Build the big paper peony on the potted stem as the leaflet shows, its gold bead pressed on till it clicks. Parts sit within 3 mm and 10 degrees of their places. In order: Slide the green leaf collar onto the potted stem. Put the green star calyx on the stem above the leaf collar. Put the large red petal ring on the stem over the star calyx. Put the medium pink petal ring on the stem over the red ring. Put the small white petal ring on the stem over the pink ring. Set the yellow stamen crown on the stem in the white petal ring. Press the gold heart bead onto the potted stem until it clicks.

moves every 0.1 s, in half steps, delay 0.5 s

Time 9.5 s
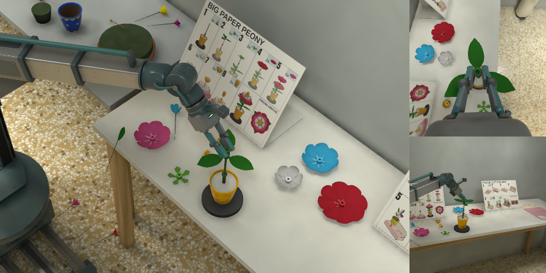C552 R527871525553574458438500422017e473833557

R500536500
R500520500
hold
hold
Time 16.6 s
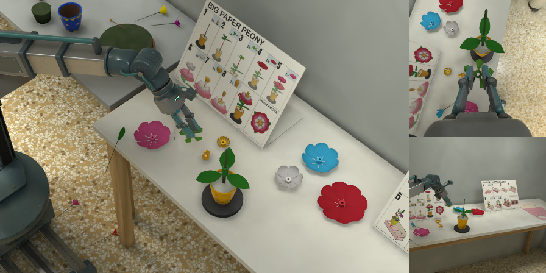C552 R505866545553579469449500414017e451827569

R502494500
hold
hold
B504500500
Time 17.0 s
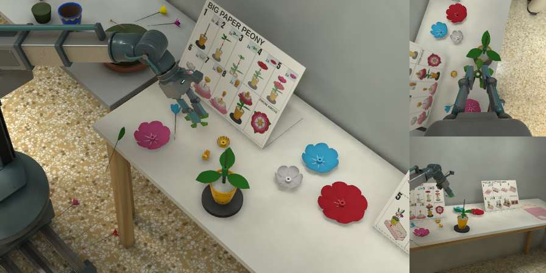C552 R508853545553579469450500413017e455816569

B516500500
B533500500
B547500500
B554500500
B552500500
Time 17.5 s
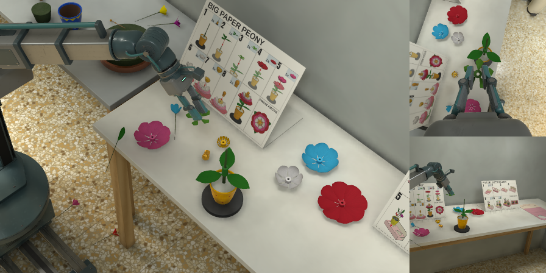C552 R508852545553579469450500413017e455815569

B542500501
B527500501
hold
hold
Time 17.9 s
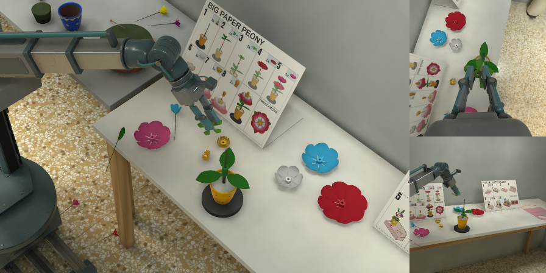C552 R521853533553579469450500413017e467815556

hold
hold
hold
hold
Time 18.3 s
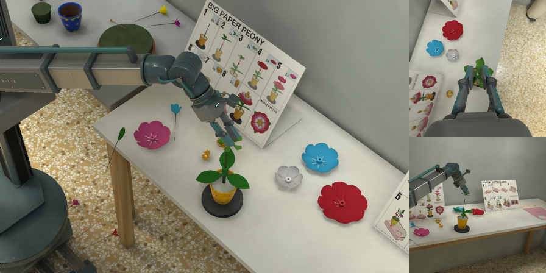C552 R530853523553579470450500413017e476815547

R496508501500506500500
R494516501500510500500
R491526502498514500500
R491528504498514500500
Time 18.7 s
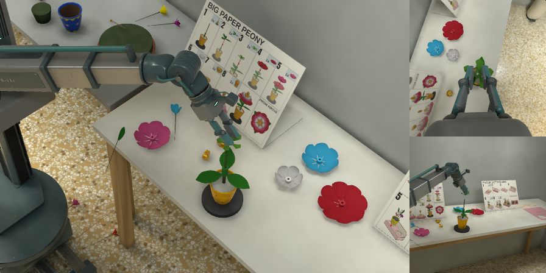C552 R529853524553579469450500413017e476815548

R493522503
R496512501500506500500
hold
hold
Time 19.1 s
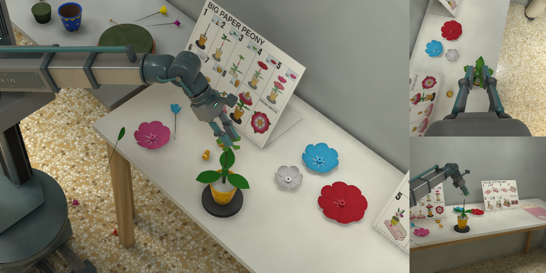C552 R529854524552579467447500415017e476817549

hold
R500510500
R500518500
R500522500
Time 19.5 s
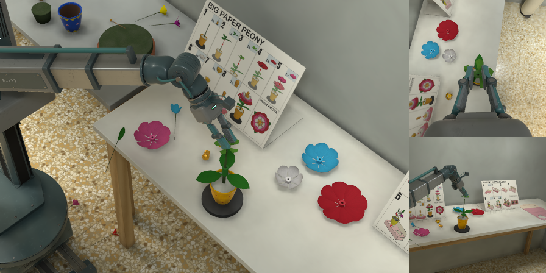C552 R528857525551578464443500418017e475819551

R500520500
R500518500
R500518500
R500524500
R500530500
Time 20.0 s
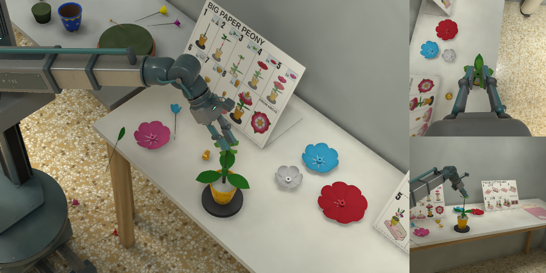C552 R528859525551578464443500418017e475821551

R500542500
R500552500
R500560500
R500562500
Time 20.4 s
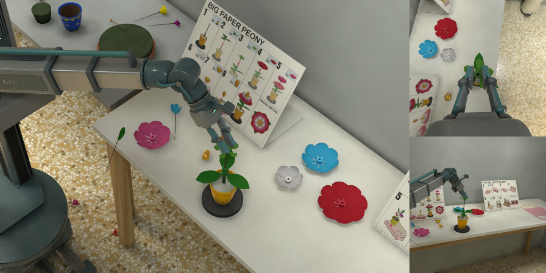C552 R528862525551578464443500418017e475824551

R500558500
R500550500
R500538500
R500528500
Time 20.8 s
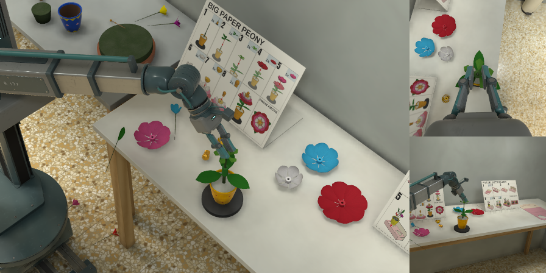C552 R528870525551578464443500418017e475830551

R500516500
hold
hold
hold
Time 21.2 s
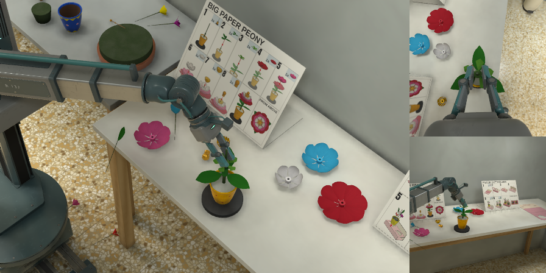C552 R528879525551578464443500418017e475838551

R500502502500500502510
R500500500500500502507
R500500500
hold
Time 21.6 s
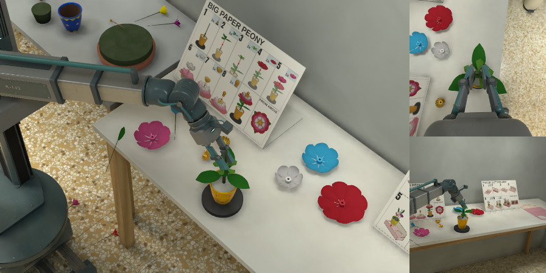C552 R528881525551578464443500418017e475839551

hold
hold
R490482508
R480462514
R470440522
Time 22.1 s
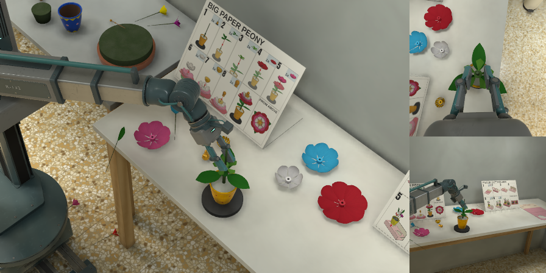C552 R528881525550579464443499418024e475839551

R468434526
R479452538500496500500
R498478555500494500500
R523508573500492500500
R547528584500494498500
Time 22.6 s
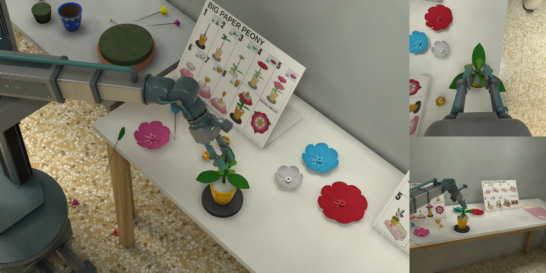C552 R526878526550579464443499418024e473835553

R573542584
R594552574500502498500
R613556554498506498500
R624556534498512498500
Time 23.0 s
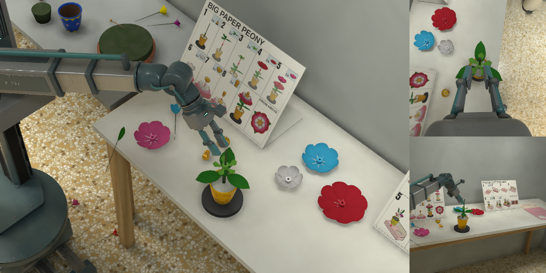C552 R523870533551579465444499417024e471831559

R631554511498518498500
R633552493499522496500
R632548476499524496500
R631548466499526496500
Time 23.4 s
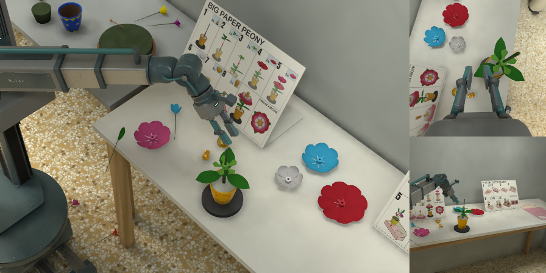C552 R535877545552578466445499416024e483837569

R630546459497528497500
R629548455497528497500
R627548453497528497500
R625550452497526497500
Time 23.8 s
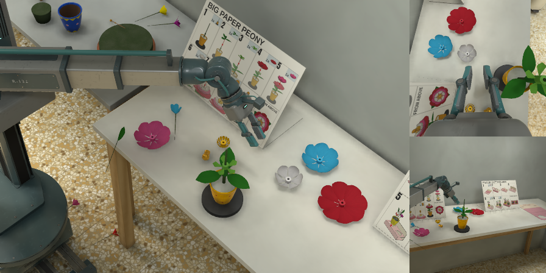C552 R556886547549577460437499422024e506845572

R625554452498524498500
R623556454498522498500
R616556458498518498500
R606558464498516500500
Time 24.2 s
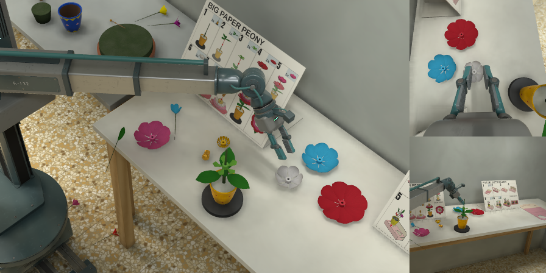C552 R577893541544576452426500433024e530852570

R586552474498510500500
R564544481
R535530489
hold
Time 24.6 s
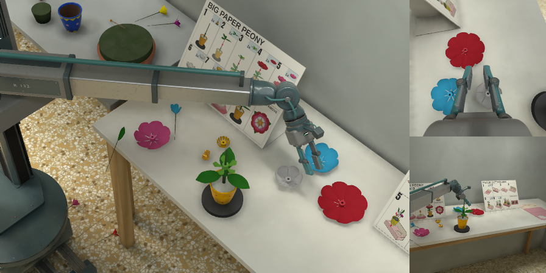C552 R597902533538575445418500443024e554861566

hold
hold
hold
hold
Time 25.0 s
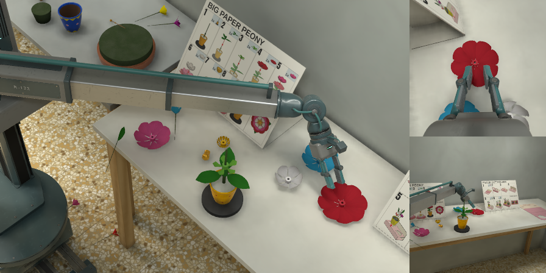C552 R611911529534574442414500448024e567868564

R509506488
R516514475
R522528464
R522538464
R516544475
R509544486
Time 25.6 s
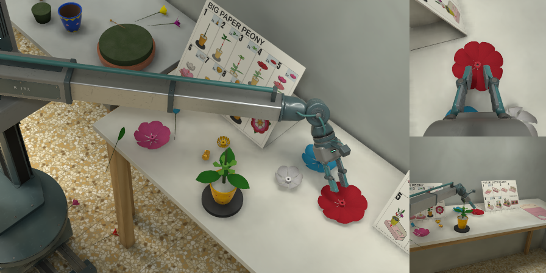C552 R612912529535574442414500448024e568868564

R504538493
R501528496
R500518498
hold
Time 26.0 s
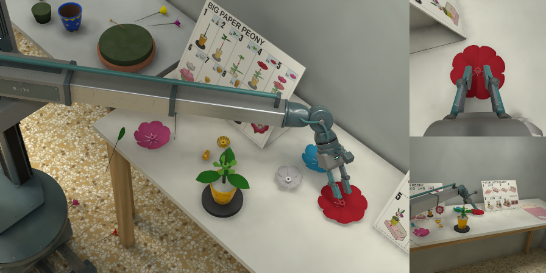C552 R615916524535574442414500448024e571873559

hold
hold
hold
R500500500500502500489
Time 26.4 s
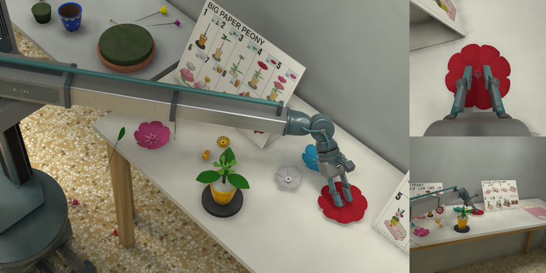C552 R616922522535574442414500448024e572878558

hold
hold
hold
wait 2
R500500502500500500496
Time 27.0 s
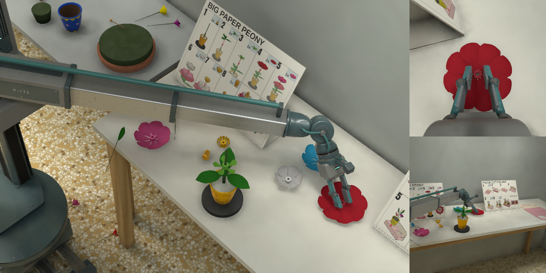C552 R616923522534574442414500449024e572878558

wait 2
R500500500
R500496500
R500478500
R498456500
R486432499500498500500
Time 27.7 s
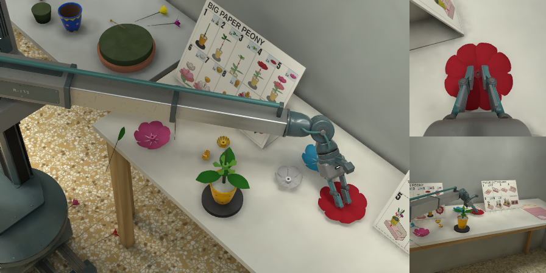C552 R616923522534574442414500449016e572878558

R468418497
R444408496500494500500
R423404495500492498500
R409400496500488500500
R402402497500486500500
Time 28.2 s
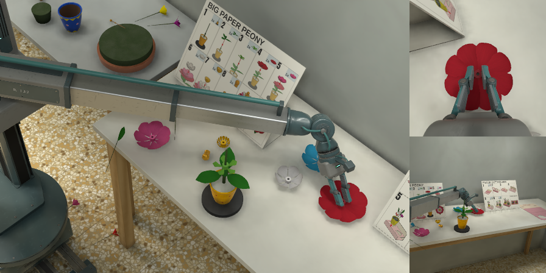C552 R616919522534574442414500449016e572873558

R400402496500484500500
R400404496500482500500
R398404496500482500500
R398406496500480500500
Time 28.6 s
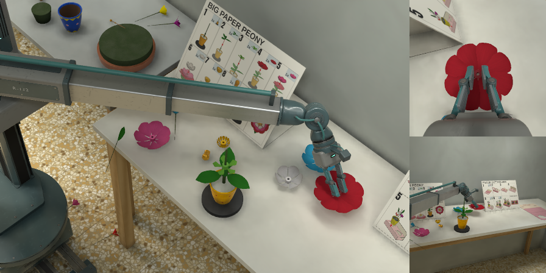C552 R607904522536574443416500446016e559860557

R397408495500480500500
R395410495500480500500
R392412498500480500500
R389414500500480500500
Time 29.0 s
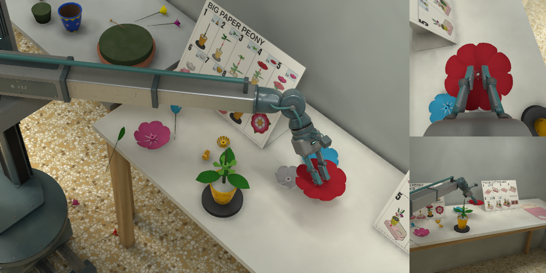C552 R591888521541574447421500438016e540845555

R385422501500480500500
R381430502500482500500
R375446509500484500500
R372460514500486502500
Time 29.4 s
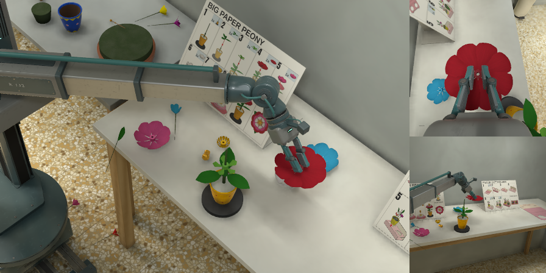C552 R574873520547574452429500430016e520832552

R373478519500488502500
R383494521500490502500
R403504519
R427508516
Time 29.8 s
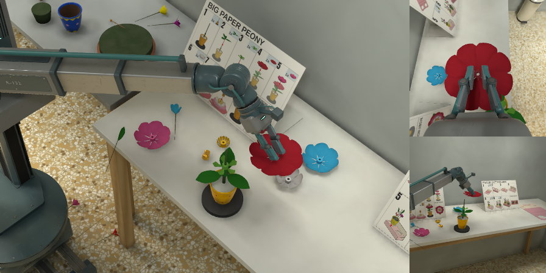C552 R555860520552574458437500423016e499822550

R455506510500500500500
R478504505
hold
hold
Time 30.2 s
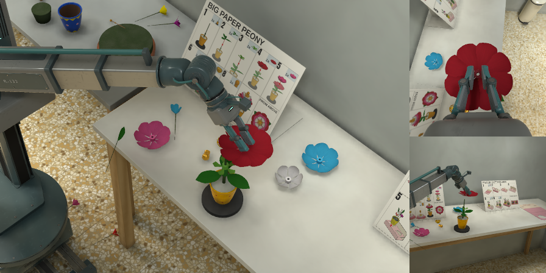C552 R535857523555574461442500418016e479821551

hold
R500508500
R500516500
R498522500
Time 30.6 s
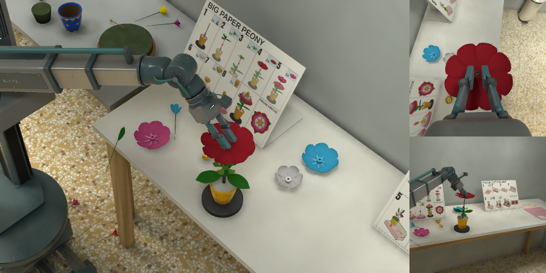C552 R527857525555574461443500418016e473822553

R498520500
R500520500
R500520500
R500528500
R500536500
